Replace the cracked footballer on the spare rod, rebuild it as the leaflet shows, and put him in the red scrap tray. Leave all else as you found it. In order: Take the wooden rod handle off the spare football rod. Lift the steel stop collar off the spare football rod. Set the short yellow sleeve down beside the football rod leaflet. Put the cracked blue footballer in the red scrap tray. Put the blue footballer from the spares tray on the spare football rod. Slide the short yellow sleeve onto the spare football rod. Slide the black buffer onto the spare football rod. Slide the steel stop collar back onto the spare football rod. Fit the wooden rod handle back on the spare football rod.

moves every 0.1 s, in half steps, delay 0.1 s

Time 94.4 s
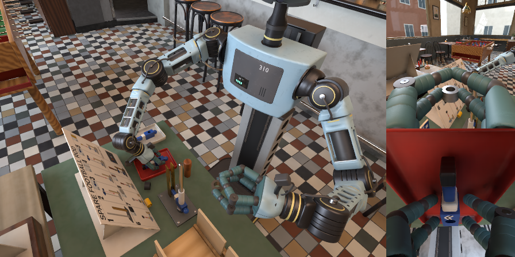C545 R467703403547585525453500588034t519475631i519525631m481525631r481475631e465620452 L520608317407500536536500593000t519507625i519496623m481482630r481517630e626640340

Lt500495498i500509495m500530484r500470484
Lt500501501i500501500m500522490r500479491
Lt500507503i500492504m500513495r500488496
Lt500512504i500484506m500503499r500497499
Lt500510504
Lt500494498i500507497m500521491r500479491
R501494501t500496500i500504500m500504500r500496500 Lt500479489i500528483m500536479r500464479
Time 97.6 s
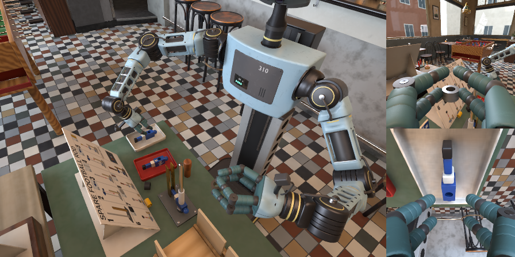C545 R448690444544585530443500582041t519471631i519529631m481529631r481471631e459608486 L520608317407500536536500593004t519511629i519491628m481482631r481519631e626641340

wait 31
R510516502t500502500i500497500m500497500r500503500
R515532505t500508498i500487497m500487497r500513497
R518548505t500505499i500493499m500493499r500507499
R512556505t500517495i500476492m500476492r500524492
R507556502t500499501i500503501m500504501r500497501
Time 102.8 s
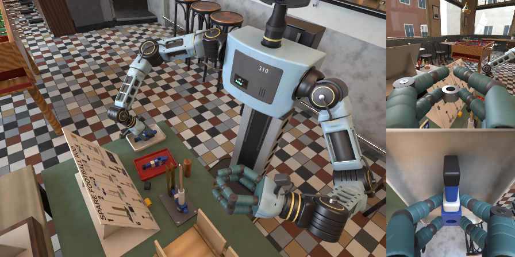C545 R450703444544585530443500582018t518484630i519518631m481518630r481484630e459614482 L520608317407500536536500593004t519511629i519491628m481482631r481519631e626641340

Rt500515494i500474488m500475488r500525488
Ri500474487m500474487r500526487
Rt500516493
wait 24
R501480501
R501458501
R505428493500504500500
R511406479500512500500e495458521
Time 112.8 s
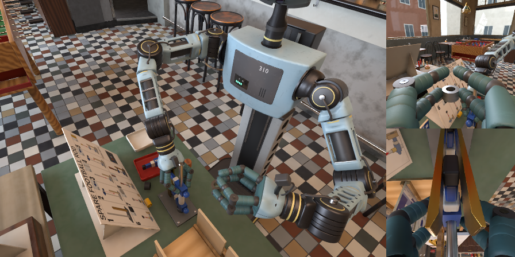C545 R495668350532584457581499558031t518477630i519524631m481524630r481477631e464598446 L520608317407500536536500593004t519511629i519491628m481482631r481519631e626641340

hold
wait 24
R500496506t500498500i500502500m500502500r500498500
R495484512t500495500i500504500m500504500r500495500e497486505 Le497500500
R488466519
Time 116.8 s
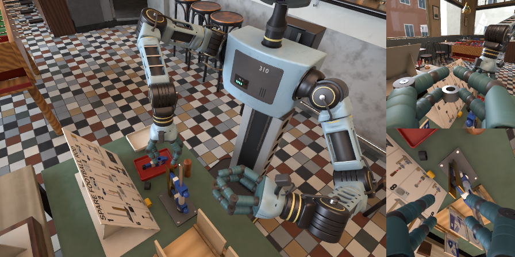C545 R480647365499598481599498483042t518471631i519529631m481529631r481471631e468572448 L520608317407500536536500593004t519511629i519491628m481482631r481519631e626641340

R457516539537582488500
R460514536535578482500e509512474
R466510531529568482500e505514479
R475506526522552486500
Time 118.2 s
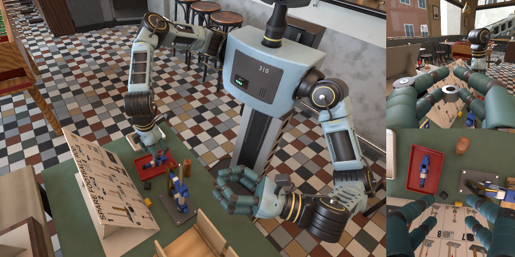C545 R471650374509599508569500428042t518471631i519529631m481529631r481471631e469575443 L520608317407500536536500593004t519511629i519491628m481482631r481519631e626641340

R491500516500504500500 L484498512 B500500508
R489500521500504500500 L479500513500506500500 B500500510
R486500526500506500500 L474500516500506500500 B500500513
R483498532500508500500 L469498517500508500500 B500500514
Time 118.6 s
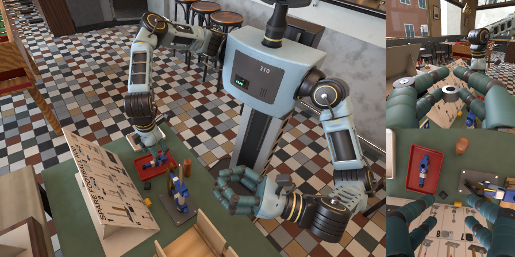C545 R472650373509599508570500428042t518471631i519529631m481529631r481471631e468574442 L521608316407500536536500593004t519511629i519491628m481482631r481519631e626641341

R480498534500508500500 L464498519500508500500 B500500516
R478498538500510500500 L461498522500508500500 B500500517
R475500541500510500500 L456498523500510500500 B500500519
R475500544500510500500 L453498526500510500500 B500500520
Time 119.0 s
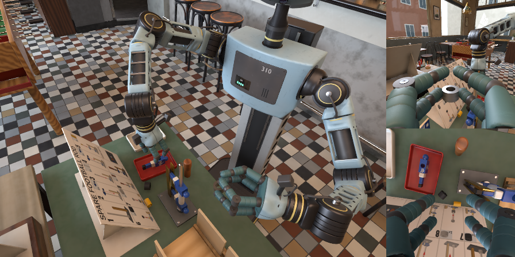C545 R472650373508599508570500428042t518471631i519529631m481529631r481471631e465573442 L521608316406500535535500594004t519511629i519491628m481482631r481519631e626641341

R473500545500512500500 L450498528500512500500 B500500522
R472500549500512500500 L447498528500512500500 B500500523
R470498551500512500500 L446498530500512500500 B500500523
R469498552500512500500 L443498529500512500500 B500500523
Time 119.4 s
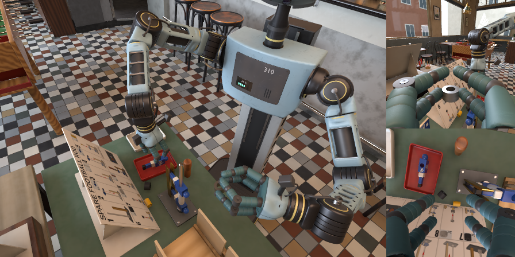C545 R472650372508599508570500429042t518471631i519529631m481529631r481471631e463573441 L522608316406500535535500594004t519511629i519491628m481482631r481519631e626641343

R469498552501514499500 L442498531500512500500 B500500524
R469498552501514499500 L442498531500512500500 B500500525
R469498552500514500500 L442498531500512500500 B500500525
R470500554500514500500 L443498529499514501500 B500500524
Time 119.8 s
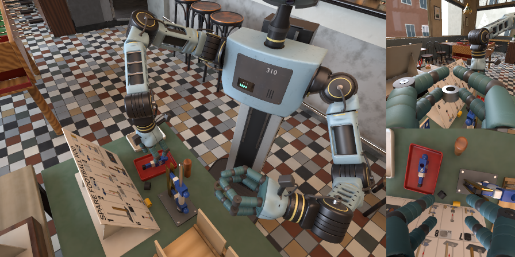C545 R472650372509599508570499429042t518471631i519529631m481529631r481471631e460573441 L522608316406500535535500594004t519511629i519491628m481482631r481519631e625640344

R470500554501514501500 L443500529499514499500 B500500524
R469500552501512501500 L443498529499514499500 B500500523
R470500551500512500500 L446498527500512500500 B500500523
R472498547500512500500 L449498527500510500500 B500500521
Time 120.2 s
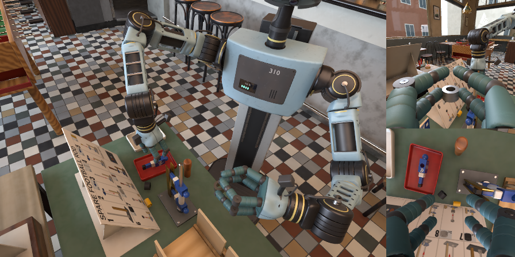C545 R472650372508599508570500429042t518471631i519529631m481529631r481471631e457573441 L521608316406500535535500594004t519511629i519491628m481482631r481519631e624638346

R473498545500512500500 L450500526500510500500 B500500520
R476498543501510499500 L453498526500510500500 B500500519
R478500541501510499500 L456498523500510500500 B500500518
R480498537501508501500 L462498521500510500500 B500500516
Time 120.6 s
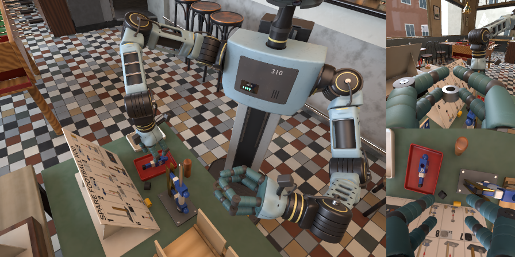C545 R472650373509599508570499428042t518471631i519529631m481529631r481471631e455574441 L521608316406500535535500594004t519511629i519491628m481482631r481519631e623637347

R481498533501508501500 L466498519 B500500514
R486498529500508500500 L469498517499506501500 B500500512
R487498525500506500500 L475498514499506501500 B500500510
R489498521500504500500 L481498512 B500500508
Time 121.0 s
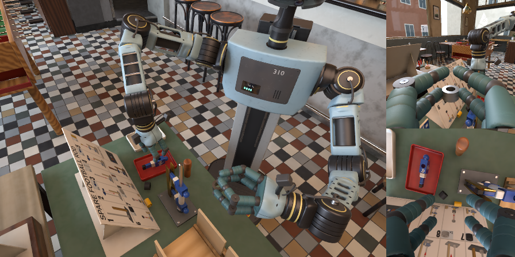C545 R471650373509599508569500428042t518471631i519529631m481529631r481471631e454575442 L520608317407500536536500593004t519511629i519491628m481482631r481519631e622636348

R492500515500504500500 L485498511500504500500 B500500506
R495500512 B500500504
L496500504
L500500503
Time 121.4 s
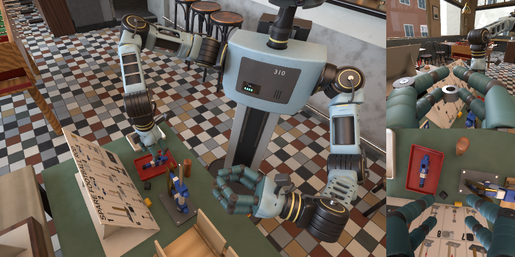C545 R471650374509599508569499428042t518471631i519529631m481529631r481471631e453576443 L520608317407500536536500593004t519511629i519491628m481482631r481519631e621636349

hold
hold
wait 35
R489508491497502503500e498510491
R476520479494504505500e495524486
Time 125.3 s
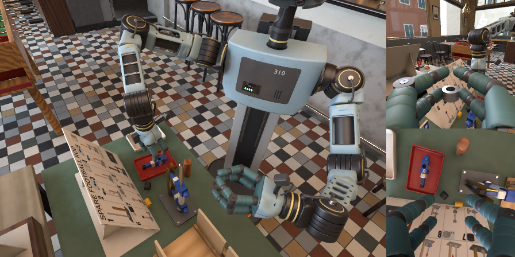C545 R471650374509599508569499428042t518471631i519529631m481529631r481471631e453576443 L520608317407500536536500593004t519511629i519491628m481482631r481519631e621636349

R458544459492506510500e495538470
R451566442491508511500e495554456
R456592432495510507500
R468610429501510499500
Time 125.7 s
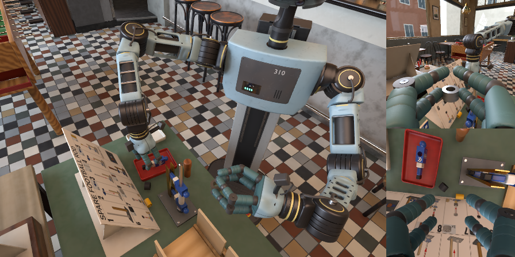C545 R464659366505600504566500425042t518471631i519529631m481529631r481471631e452583437 L520608317407500536536500593004t519511629i519491628m481482631r481519631e621636349

R480622432514508485500
R488628436523506471500
R496628447524506467500
R505620463521504470500
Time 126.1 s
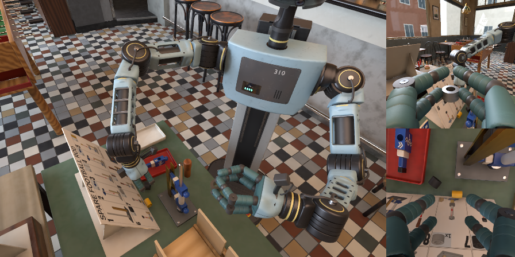C545 R460678356516598515563501422042t518471631i519529631m481529631r481471631e458595419 L520608317407500536536500593004t519511629i519491628m481482631r481519631e621636349

R512602484514502480500
R517578498506502489500
R515548505
hold
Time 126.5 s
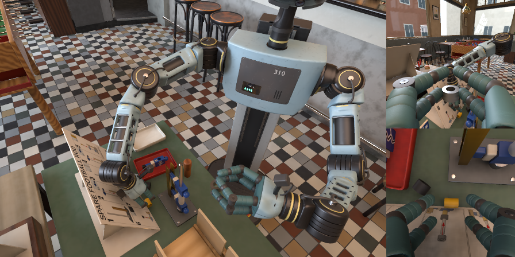C545 R462692354525594521562500422042t518471631i519529631m481529631r481471631e464606410 L520608317407500536536500593004t519511629i519491628m481482631r481519631e621636349

hold
hold
R501500501
hold
hold
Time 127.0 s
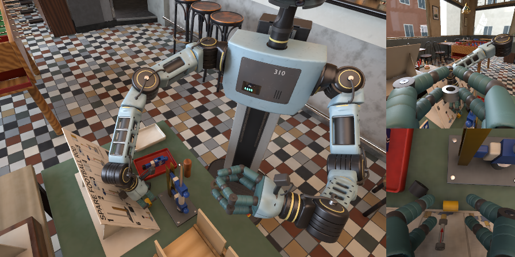C545 R463693354525595520562500421042t518471631i519529631m481529631r481471631e464606410 L520608317407500536536500593004t519511629i519491628m481482631r481519631e621636349

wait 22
R507516505500502500500t500501499m500499499
R511532509500504500500
R516548512500506500500t500504499i500495499m500494499r500505499
R518552514t500501500i500498500m500498500r500502500
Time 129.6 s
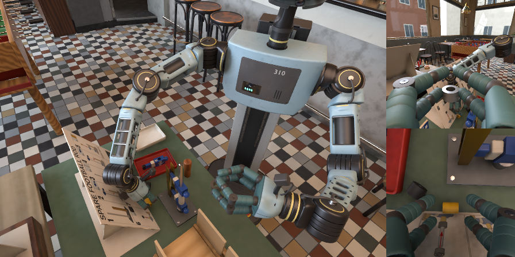C545 R464697355526595520561500421040t518472630i519529631m481528631r481472631e465608410 L520608317407500536536500593004t519511629i519491628m481482631r481519631e621636349

R518550514t500503500i500495500m500496500r500505500
R514540512t500499501i500500501m500501501r500499501
R510526508
hold
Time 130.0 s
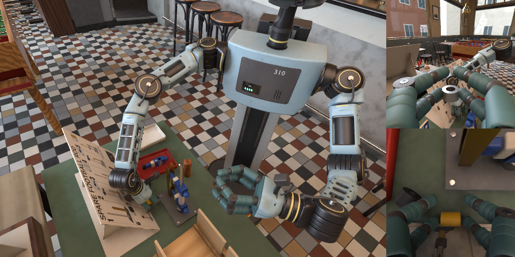C545 R466704356526594520560500420037t518473631i519526631m481526631r481474631e466612410 L520608317407500536536500593004t519511629i519491628m481482631r481519631e621636349

Ri500501500m500501500r500499500
R503500503t500506500i500495500m500494500r500505500
hold
Rt500506500i500495500r500506500
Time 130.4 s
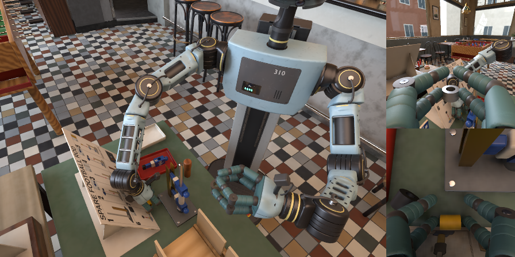C545 R466705357526595520560500420031t518477631i519524631m481524631r481476631e466612410 L520608317407500536536500593004t519511629i519491628m481482631r481519631e621636349

Rt500506500i500495500m500494500r500506500
Rt500506500i500495500m500494500r500506500
Rt500506500i500495500m500494500r500506500
Rt500506500i500495500m500494500r500506500
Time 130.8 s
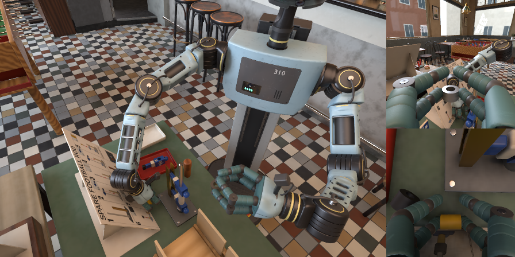C545 R466705357526595519560500420018t518484631i519518631m481519632r481482632e466612410 L520608317407500536536500593004t519511629i519491628m481482631r481519631e621636349

Rt500506500i500495500m500499500r500500499
Rt500506500i500495500m500499499r500500499
Rt500506500i500495500
Rt500506500i500495500
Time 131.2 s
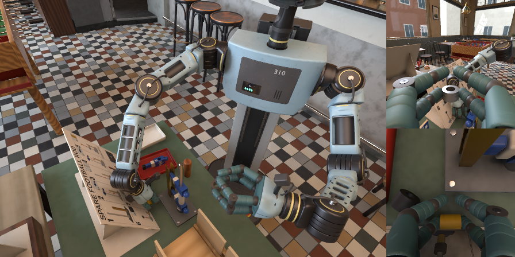C545 R466705357526595519560500420005t518491631i519513631m481519632r481481631e466612410 L520608317407500536536500593004t519511629i519491628m481482631r481519631e621636349

Rt500505500i500495500
Ri500495500
Ri500495500
Rt500503498i500496498m500496499r500504499
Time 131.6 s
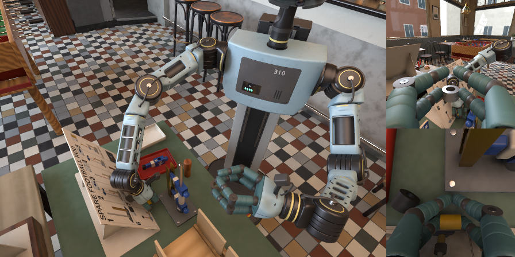C545 R466705357526595520560500420000t518495631i519508632m481518631r481482631e466612410 L520608317407500536536500593004t519511629i519491628m481482631r481519631e621636349

Rt500504497i500495497m500494498r500506498
Rt500504498
Rt500504499
Rt500504499i500495498r500505499
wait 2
Ri500495498
hold
R506498500t500503499i500496498
hold
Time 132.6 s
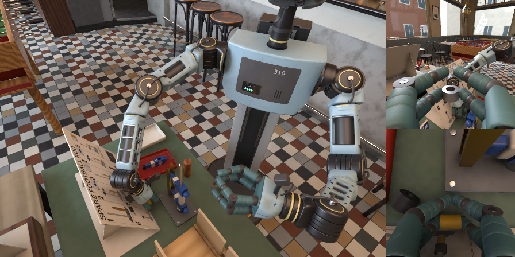C545 R466705357526595520560500420000t518496631i519509631m481517631r481482631e466612410 L520608317407500536536500593004t519511629i519491628m481482631r481519631e621636349

hold
Rt500502498
hold
hold
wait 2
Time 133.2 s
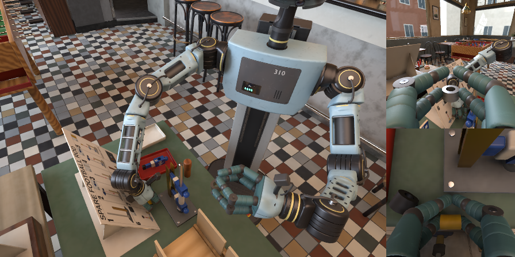C545 R466705356526595520560500420000t518496630i519509630m481517631r481482631e466612410 L520608317407500536536500593004t519511629i519491628m481482631r481519631e621636349

hold
hold
hold
hold
hold
hold
Rt500502499
Ri500497498
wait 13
R501478501
R503458503
R500434506
R498422513499500501500
